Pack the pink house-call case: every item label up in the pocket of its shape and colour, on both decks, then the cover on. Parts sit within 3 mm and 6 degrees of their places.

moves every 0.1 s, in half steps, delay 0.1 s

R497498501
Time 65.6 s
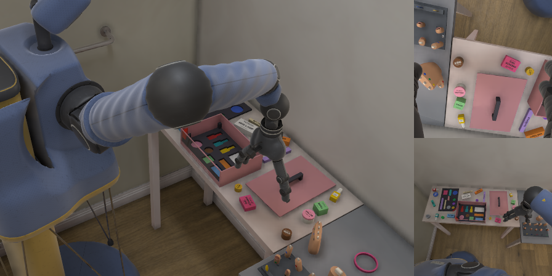C541 R553769520500600501434499575152t500408677i515590678m485590678e494636438

hold
hold
Re506502496
hold
Re510498495
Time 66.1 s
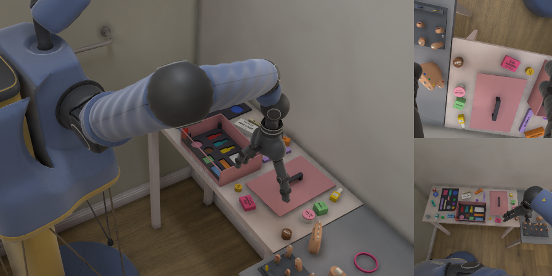C541 R553769520499600501434499575152t500408677i515590678m485590678e495635438

Re512496496
Re515494495
Re515494495
R496498499e517492495
Re519492494
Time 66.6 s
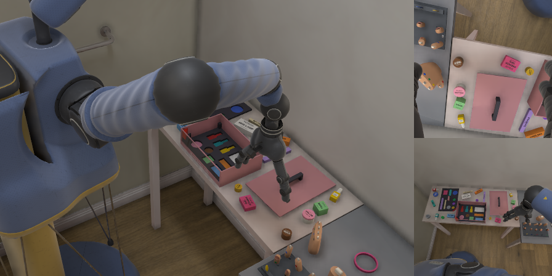C541 R553769520499600501434499575152t500408677i515590678m485590678e498632438

Re519492494
Re520492497
Re523490496
Re523490496
R497498501e525490496
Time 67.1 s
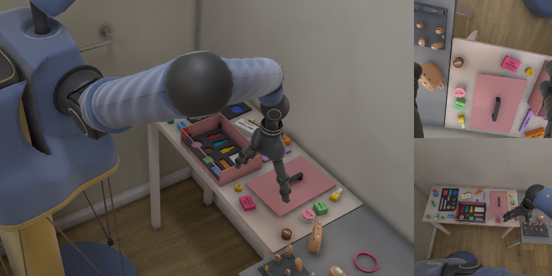C541 R553769520499600501434499575152t500408677i515590678m485590678e504628438

Re525488496
Re527488495
Re527490495
Re527490495
Re527490495
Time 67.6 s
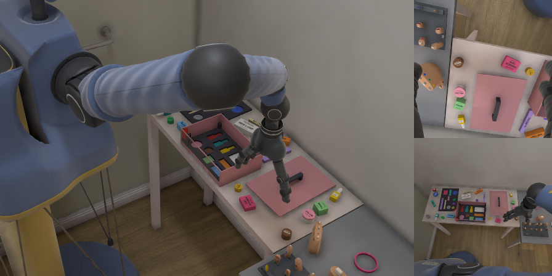C541 R553769520499600501434499575152t500408677i515590678m485590678e511624437

Re527490497
R496498499e525490496
Re525492496
Re525492496
Re525494496
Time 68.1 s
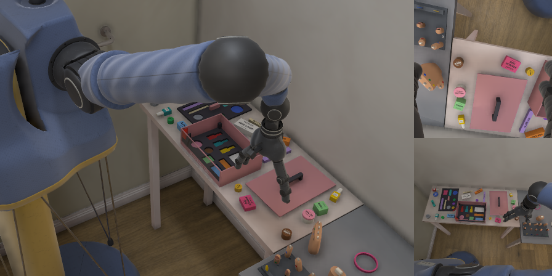C541 R553769520499600501434499575152t500408677i515590678m485590678e518620437

Re525494496
R497496501e525494496
Re525496496
Re523494496
Re523496496
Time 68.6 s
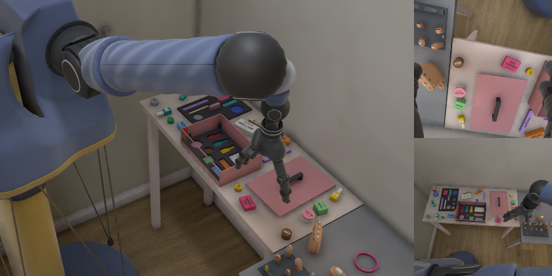C541 R553769520499600501434499575152t500408677i515590678m485590678e525618437

Re521496495
Re520498497
Re518498496
Re517500495
Re515500495
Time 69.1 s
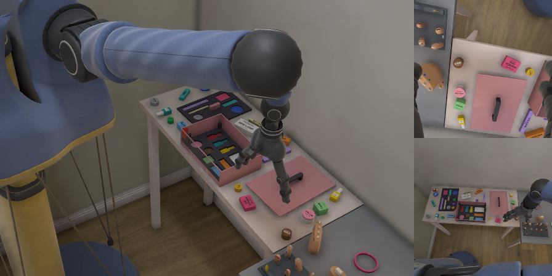C541 R553769520499600501434499575152t500408677i515590678m485590678e531616437

Re515500495
Re515500495
Re515502495
Re513504494
Re511502493
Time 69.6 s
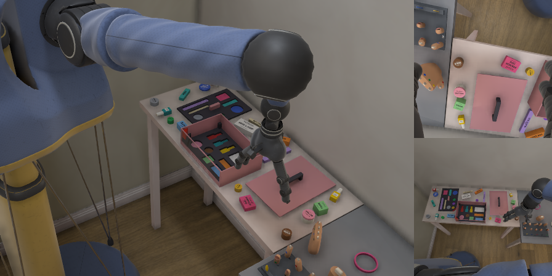C541 R553769520499600501434499575152t500408677i515590678m485590678e535616436

R498496499e507504494
R496496499e505504493
Re504502495
Re503500497
Re503504497
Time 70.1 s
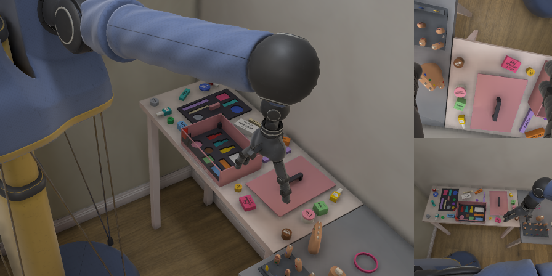C541 R553769520499600501434499575152t500408677i515590678m485590678e537617434

hold
Re501500498
hold
hold
hold
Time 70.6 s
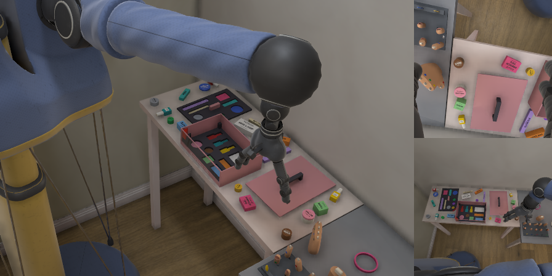C541 R553769520499600501434499575152t500408677i515590678m485590678e538618434

hold
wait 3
R495498502
R495500502e498510493
R494502504502500501500e497512490
R492502504502502501500e496512492
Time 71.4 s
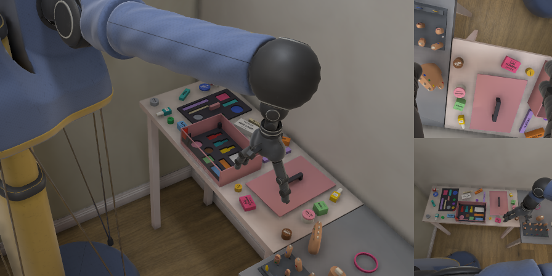C541 R553770520499600502434498575152t500408677i515590678m485590678e538619433

R492504504502502501500e496512492
R492506505502502501500e495514490
R489506507504502501500e495516492
R488506509e495518490
R488506509504502501500e493522489
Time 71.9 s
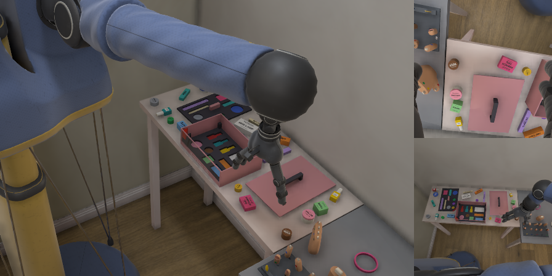C541 R551772522498600504435496576152t500408677i515590678m485590678e537624431

R488510510503502503500
R487510512504502501500
R487512512504502501500e496522492
R486512516505502504500e495528490
R482514519505502504500e497530490
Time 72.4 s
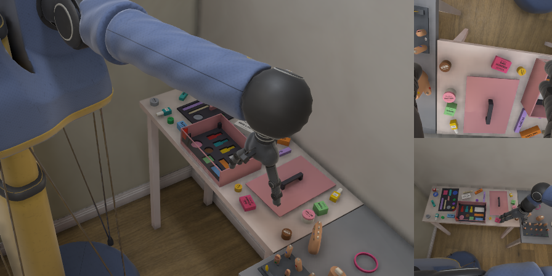C541 R548776525495600508437491577152t500408677i515590678m485590678e535632428

R482514519506500502500e496530492
R481516523506500502500e496534492
R480516527507502505500e498534495
R478516530507502505500e499538497
R480516531508500503500e500542496
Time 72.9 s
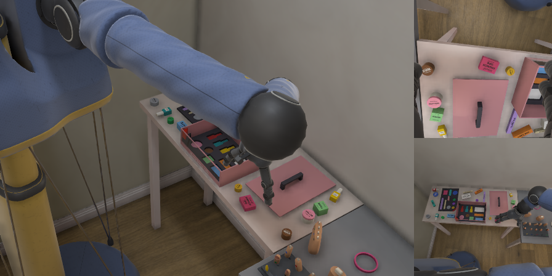C541 R543781532492599514438484577152t500408677i515590678m485590678e535644426

R479516535507500505500
R477518540509500505500
R471520543507498505500
R475516544508498503500
R474516548509498503500e505540510
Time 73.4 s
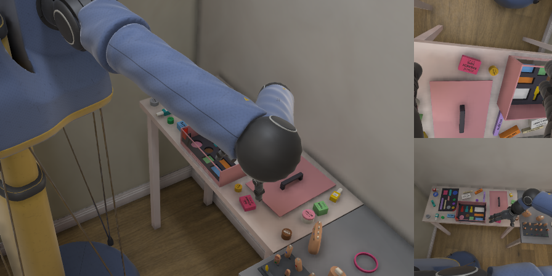C541 R538785542488597520438477575152t500408677i515590678m485590678e535655427

R473514550509498505500e508538514
R472512554509498505500e508544518
R471512555507496505500e510546519
R470512559507494505500e513546522
R469510561509494503500e512544526
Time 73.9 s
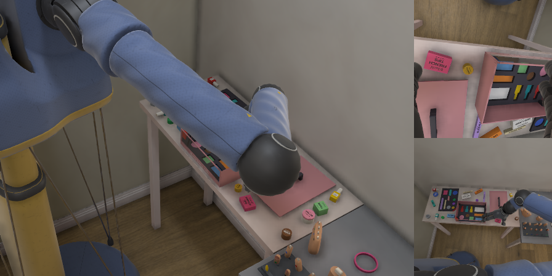C541 R531790557483595527437468571152t500408677i515590678m485590678e538669432

R468508563509494503500e512542526
R466506564507492505500e516544531
R465504566507492505500e520540539
R466502569508492503500e520536539
R466500569508490503500e519536541
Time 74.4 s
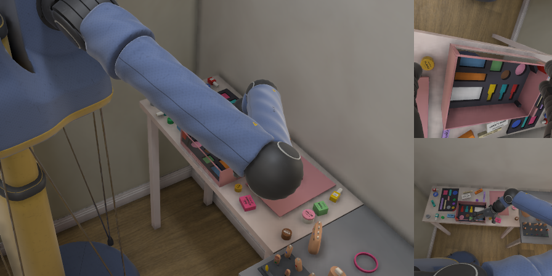C541 R522792577476591533433460563152t500408677i515590678m485590678e544686444

R464498568508490503500e520534544
R462496569508490503500e521530546
R462494569508488503500e523528553
R464492568506488500500e525522554
R463490567506488500500e525520558
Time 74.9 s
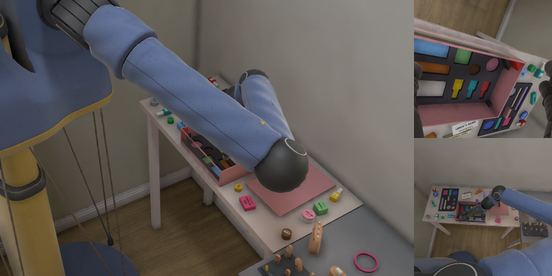C541 R512792596471589536428455553152t500408677i515590678m485590678e551695460

R463488567506486500500e525518560
R464488563504486500500e524516562
R463488561505486498500e526508563
R463486561505486498500e525504565
R464484557505486498500e523502566
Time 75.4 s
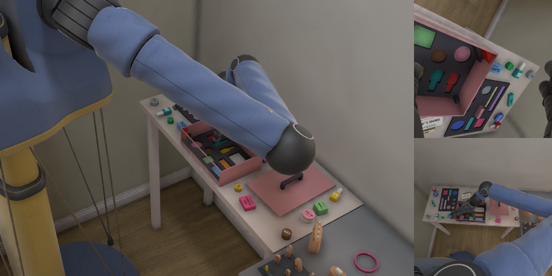C541 R502789614467587536421453540152t500408677i515590678m485590678e558699480

R465482555503484497500e526496569
R465484553503484497500e525492571
R467484550502484494500e524488573
R469484544502486494500e521484570
R470484542502486494500e520482567
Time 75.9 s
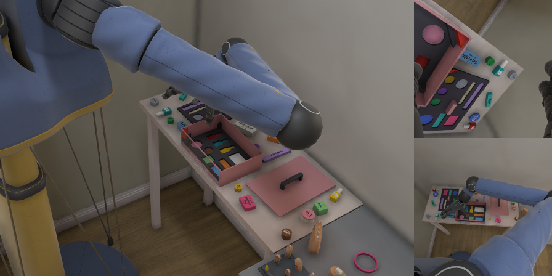C541 R493785628465588533414456527152t500408677i515590678m485590678e565697501

R470486536500486494500e520476567
R472488530498486493500e518474566
R474488525498486493500e515472563
R475490521496486492500e516470561
R479492518496486492500e513468562
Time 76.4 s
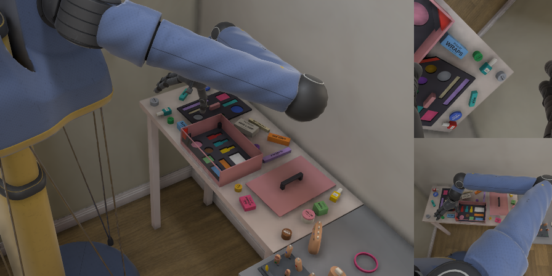C541 R486783636467590527409462515152t500408677i515590678m485590678e570690521

R483494513495488492500e513464558
R485494507495490492500e510462555
R486494503495490492500e508460554
R491496501493490491500e507462551
R494496500493490491500e505462551
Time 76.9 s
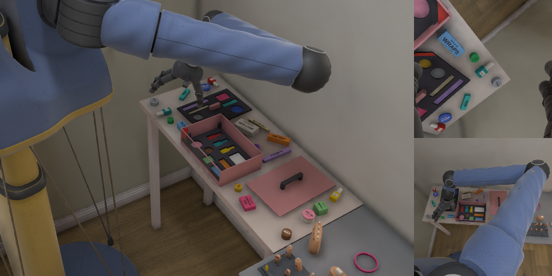C541 R484782637472594520405470507152t500408677i515590678m485590678e573680537

R496498499493492491500e504460548
R499498497493492491500e506456543
R501496496493492491500e501458545
R504496495493494489500e501462539
R506496496495494490500e500460534
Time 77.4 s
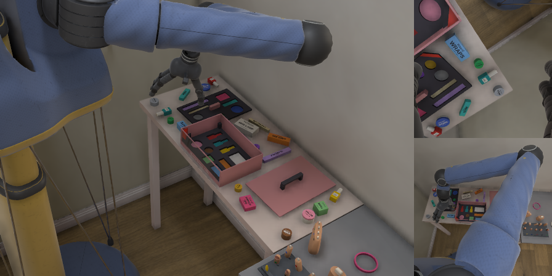C541 R484782636479597512402478502152t500408677i515590678m485590678e573671548

R508496495495494490500e498460533
R508496495493494489500e498464535
R508494495493494491500e496466533
R510494495495496492500e497466526
R513496494495496492500e499466521
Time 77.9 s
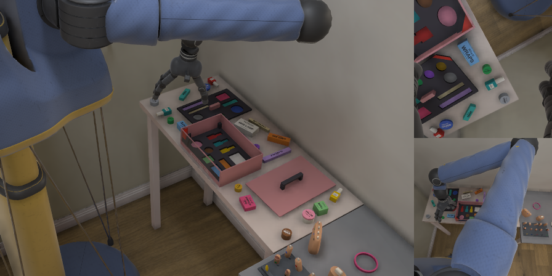C541 R488782634488599506401488497152t500408677i515590678m485590678e572659561

R511494493495496492500e495468524
R511494493496496492500e495470519
R510494495496498492500e496476516
R510496495496498492500e496478516
R510494497496498492500e496476518
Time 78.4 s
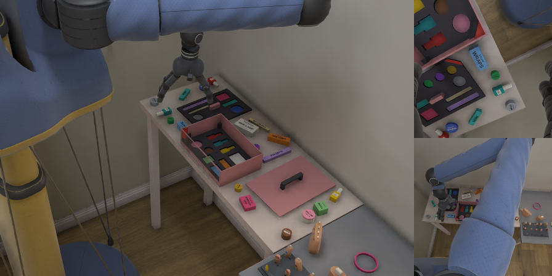C541 R492781633495600503400495494152t500408677i515590678m485590678e571650567

R508496496498498495500e497482514
R507494498498498495500
R505494498
R503496499499498497500
R501498498499498497500e499490504
